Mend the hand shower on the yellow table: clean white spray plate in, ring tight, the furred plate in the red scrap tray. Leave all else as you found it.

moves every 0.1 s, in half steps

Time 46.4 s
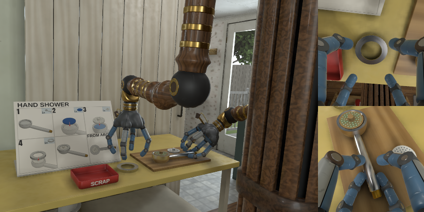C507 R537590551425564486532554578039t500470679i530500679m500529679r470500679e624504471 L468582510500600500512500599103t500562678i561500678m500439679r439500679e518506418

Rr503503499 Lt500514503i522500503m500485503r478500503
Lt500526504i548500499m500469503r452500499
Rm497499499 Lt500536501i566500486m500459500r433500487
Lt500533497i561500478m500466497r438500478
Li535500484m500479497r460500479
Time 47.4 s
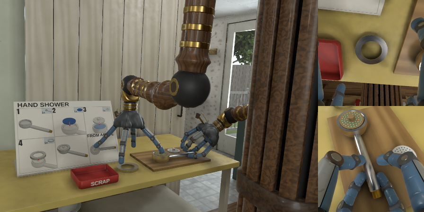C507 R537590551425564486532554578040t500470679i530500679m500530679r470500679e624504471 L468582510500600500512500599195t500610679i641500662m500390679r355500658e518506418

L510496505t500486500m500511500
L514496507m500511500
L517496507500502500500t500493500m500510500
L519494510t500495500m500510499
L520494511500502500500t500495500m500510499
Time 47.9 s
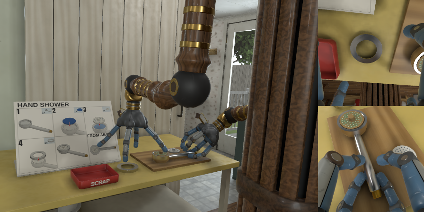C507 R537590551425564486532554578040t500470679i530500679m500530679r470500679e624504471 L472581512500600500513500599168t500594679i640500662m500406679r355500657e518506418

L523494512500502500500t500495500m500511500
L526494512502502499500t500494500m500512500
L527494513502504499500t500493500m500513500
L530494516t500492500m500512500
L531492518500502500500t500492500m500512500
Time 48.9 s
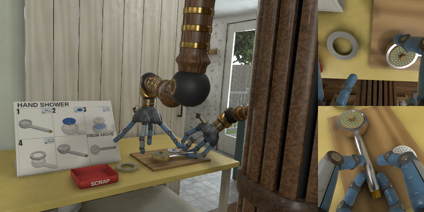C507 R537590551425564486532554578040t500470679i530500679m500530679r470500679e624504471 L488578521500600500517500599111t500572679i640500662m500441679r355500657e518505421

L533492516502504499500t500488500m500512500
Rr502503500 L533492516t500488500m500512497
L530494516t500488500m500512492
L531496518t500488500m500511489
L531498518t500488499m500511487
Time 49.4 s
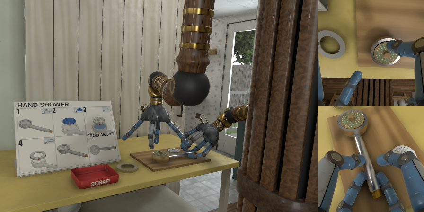C507 R537589551425564486532554578040t500470679i530500679m500530679r470500679e624504470 L497576526500600500519500598074t500554679i640500662m500460672r355500657e518505424

L530504516t500488494m500512491
Rr502503499 L529510515t500488489m500512495
L523518512t500489488m500511498
Rm497499499 L518522508t500488489m500506499
L512524505t500490494m500504500
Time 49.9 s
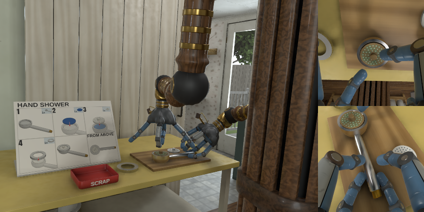C507 R537589551425564486532554578039t500470679i530500679m500530679r471500679e624504470 L503580530500600500519500598040t500535666i640500662m500475663r355500657e518505427

L507524502t500492497
L503524500t500495499
Rm497498499 L502520499t500496500
L502518499t500496500
L502516499t500503500i505500495m500502499
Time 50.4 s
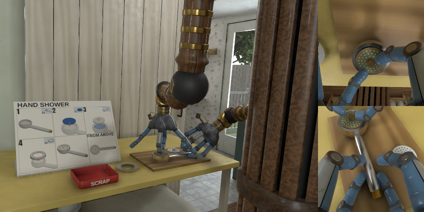C507 R537590551425564486532554578040t500470679i530500679m500530679r471500679e624504470 L504587531500600500519500598028t500525663i640500662m500477663r355500657e518505428

L500512497t500502498i503500498m500505497r502500502
L500508497t500498500i505500496m501500500r499500500
Lm500499501
Li504500497
L500500497
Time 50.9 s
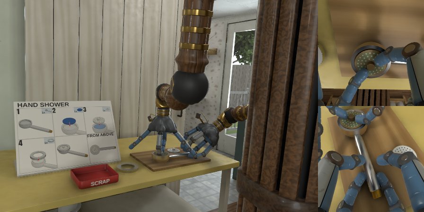C507 R537590551425564486532554578040t500470679i530500679m500530679r471500679e624504470 L504589531500600500519500598025t500523663i644500659m500479662r353500657e518505428

Rr502502499
R499498498t500495500i505500500m497504499r496502499 Lt500495500m500504500
R495496497t500489499i511500500m497511499r488502498
R493494495t500488499i513500500m497516499r484502498 Lm500505500
R495494497t500491500m498516500r485501500 Lt500496500m500504500
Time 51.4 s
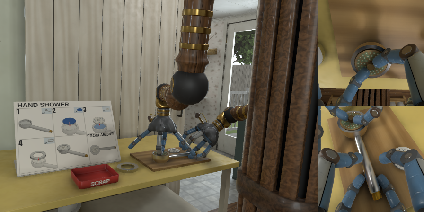C507 R536589551425564486532554578056t500461678i538500679m498537677r462502677e624504470 L504589531500600500519500598016t500518662i646500657m500482662r354500657e518505428

R499492498m501509501r494499501 Lt500501501m500504501
R500492497r497499502 Lt500501500m500504500
R502480499m502503502r500498502 Lt500499500m500500499
R503462500m502499501r501499501 Lt500496498i497500503m500502498r502500502
R501454504505496496500m501497500r502499500 L502496499t500495498i492500506m500503498r507500506
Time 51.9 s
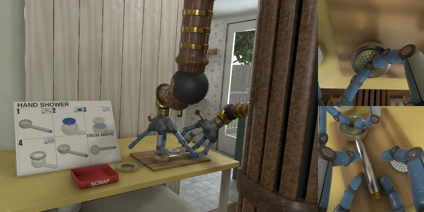C507 R536584551425564486532554578070t500457679i543500679m500547679r455500679e626504468 L504589531500600500519500598013t500517662i646500658m500485662r354500657e518505428

R495456507512492487500 L502490499m500504497r510500508
R488464513517488477500m500498500 L500482497i492500506r509500507
R479470521520482472500 L500476497i492500506m500505497r508500506
R472478529522478467500 L497464497i492500505r508500506
R468488533521478466500 L493450495t500498499i492500505m500504498r508500505
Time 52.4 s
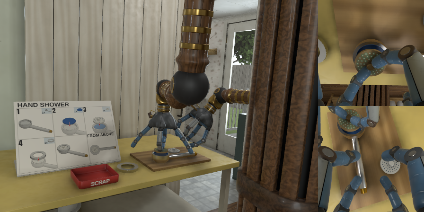C507 R533576556442581489530533590067t500457679i543500679m500543679r457500679e620503472 L504583531500600501519499598012t500516662i633500667m500485662r366500667e519505427

R466494535521478466500 L477450480i492500505m500503498r505500503
R468496533519476464500 L452464457i496500503m500504498
R471496528518476463500 L433482442t500497498i496500503m500504497r504500502
R473496524517476464500 L426496437i496500502m500505497r505500502
R476498521514474464500 L424504434i496500502r505500503
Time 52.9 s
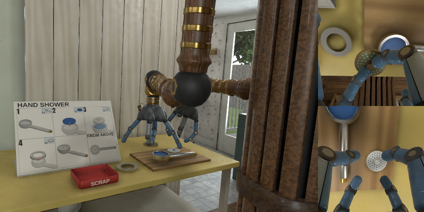C507 R525576565474596495515509598067t500457679i543500679m500543679r457500679e605497484 L490575519501600501519499598012t500516663i625500672m500485662r374500672e519506418

R477498520512474463500 L422504435r504500502
R482498516509478468500 L424504437i498500501
R486498512507484478500 L425504435
R494498508504490486500 L425504435
L425504435
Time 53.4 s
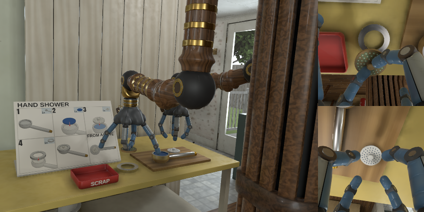C507 R521576570500600500497500600067t500457679i543500679m500543679r457500679e592489494 L468577502501600501519499598012t500516663i622500674m500485662r378500674e520506411

L425504435
L426502437
L428502438
L432502443
L444502451
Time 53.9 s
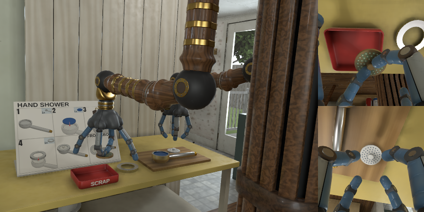C507 R521576570500600500497500600067t500457679i543500679m500543679r457500679e592489494 L447578484501600501519499598012t500516663i622500674m500485662r378500674e520505409

L459502462
L476500476
L491498489m500504498
Lt500498499i503500498m500502499r497500498
Li506500497r494500497
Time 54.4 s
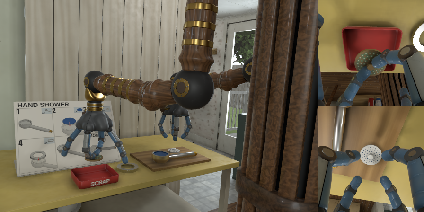C507 R521576570500600500497500600067t500457679i543500679m500543679r457500679e592489494 L440579479501600500519499598012t500516663i622500674m500485663r378500674e519505410

Li507500496r493500496
Li506500497m500503498r494500497
hold
L504496499i503500498r497500498
hold
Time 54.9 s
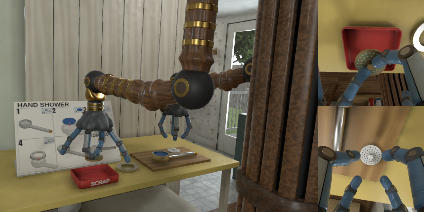C507 R521576570500600500497500600067t500457679i543500679m500543679r457500679e592489494 L440579479500600500519500598012t500516663i630500669m500485663r370500669e519505410

L504498499
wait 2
Rr500500501
Rt500491503i514500504m500509503r487500504
Rt500472506i547500505m500531506r453500505
Rt500452504i578500494m500549503r422500493
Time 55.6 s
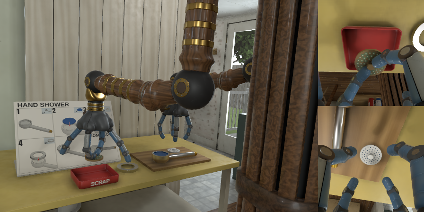C507 R521576570500600500497500600101t500439684i570500685m500560684r431500685e592489494 L441579479500600500519500598012t500516663i631500669m500485663r369500669e519505410

Rt500444497i584500478m500556497r415500478
Rt500462495i560500474m500540494r440500474
Rt500480495m500522495
Rt500492497i513500490r488500490
hold
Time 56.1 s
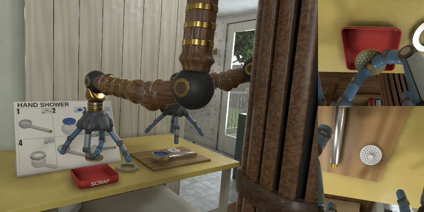C507 R521576570500600500497500600195t500390679i645500658m500609679r356500659e592489494 L441579479500600500519500598012t500516663i631500669m500485663r369500669e519505410

hold
Rt500501500
Rt500507501m500498500 L503502500
R502500499t500512501m500492500 L501522502
R502502499t500513500m500489500 L500544500498500501500
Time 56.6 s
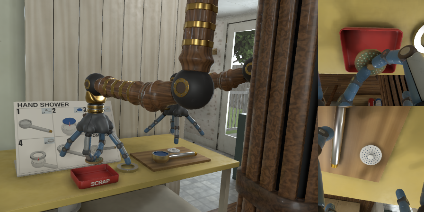C507 R521576570500600500497500600186t500398679i646500657m500604679r354500658e591489494 L440583479500600500519500598012t500516663i631500669m500485663r369500669e519505410

R503504500t500509500m500489500 L502560499
R504504499t500506499m500490499 L502564499
R504504499t500505500m500489500 L500552500
R503506497t500505500m500489500 L502534499t500497498i498500501m500504497r502500501
R503506497t500506500m500488500 L503522497i497500502m500505497r504500502
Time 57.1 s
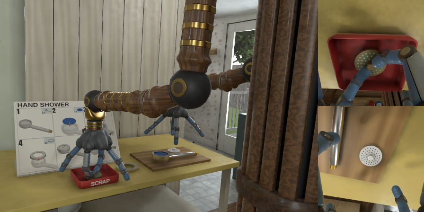C507 R521578570500600500497500600158t500409679i646500657m500587679r354500658e591488494 L440597479500600499519501598012t500516663i630500669m500485663r370500669e518506413

R504504499t500507500m500489500 L503514497i496500503m500504497r505500503
R503502500t500508500m500489500 L503506500t500498499i498500501m500503498r501500501
R503502500t500508500m500488500 Li501500500r498500500
R502504499t500508500m500488500 Li503500498r497500498
Rt500508500m500488500
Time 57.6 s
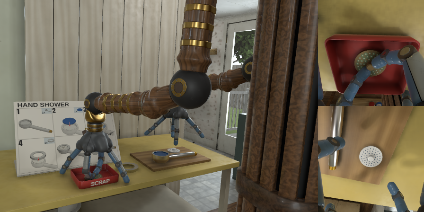C507 R521580570500600500497500600129t500421679i646500657m500570679r354500658e591488495 L440598479500600500519500598012t500516662i630500670m500485662r371500670e517506413

R503500497t500508500m500488500 Lt500498499m500504498
Rt500508500m500488500 Li498500501r501500501
Rt500508500m500488500 Li496500503m500505497r503500502
Rt500511500m500488500 Li494500504r506500504
Rt500512500m500487499 Li494500503r506500503
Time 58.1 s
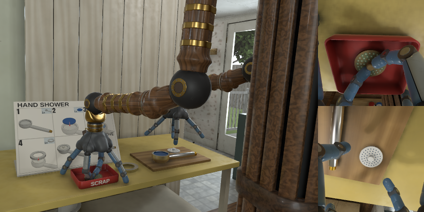C507 R522580570500600500497500600098t500435679i646500657m500552679r354500658e591488495 L440598479500600500519500598011t500516662i626500672m500485662r374500672e517506413

Rt500512500m500487494 Lr505500503
R503498500t500512500m500488490 Li497500501
Rt500512500m500489487
R504498499t500512497m500489489
R504498499t500512491m500489493
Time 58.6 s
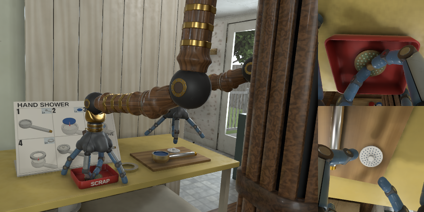C507 R522580570500600500497500600060t500454677i646500657m500533665r354500658e591488495 L440598479500600500519500598011t500516662i622500673m500485662r377500674e517506413

Rt500511489m500489497
Rt500510488m500494499
Rt500513492m500495500
Rt500510495m500497500
Rt500507498m500497500 Li498500501r502500501
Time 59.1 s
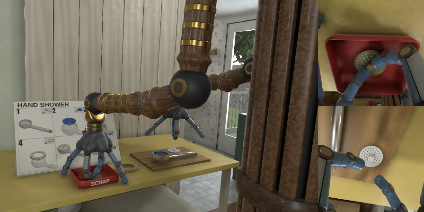C507 R522580570500600500497500600032t500472663i646500657m500524663r354500658e591488495 L440598479500600500519500598011t500516662i622500673m500485662r377500674e517506413

Rt500504499 L502498499
Rt500504500
Rt500499500
Rt500498499i498500502m500497498r503500503
R502500499t500502500i499500500m501500500r499500500
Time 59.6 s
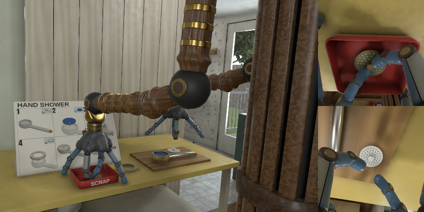C507 R522580570500600500497500600029t500473662i646500658m500522662r355500658e591488495 L440598479500600500519500598012t500516663i621500674m500485662r378500674e517506413

R502518499m500501500 Lt500499499i500500501m500502499r501500500
R502542499i501500498m500501501 L504500499t500501500i501500500m500499500r499500500
R502556499i505500496 Li500500499r499500500
R502556499i505500496 L502500499t500502500i501500499m500498500
R503546497 Lt500503500i499500500m500497500r501500500
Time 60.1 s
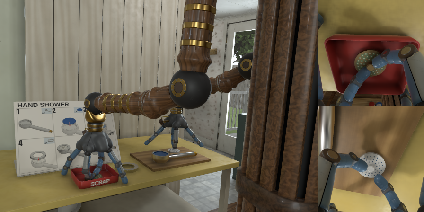C507 R522593570500600499497501600026t500477663i644500659m500523663r355500659e588485498 L440598479500600500519500598014t500517662i622500673m500483662r377500674e517506413

R502530499i503500497 L502498499t500506500i503500499m500494500r498500499
R502514499 L503484497t500507501i512500493m500493501r493500496
L503468497i515500491m500495501r482500488
L503448500t500501500i516500489m500498500
L503434500t500499500i512500491r487500490
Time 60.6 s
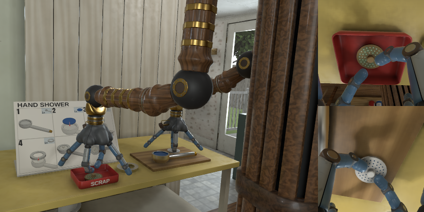C507 R522596570500600500497500600026t500477663i646500657m500522663r355500659e587484500 L440590479500600500519500598027t500524663i638500664m500477663r361500664e518506411

L502434499i509500493r492500493
L502442499r494500495
L503464500i503500497
hold
L502498499i501500499
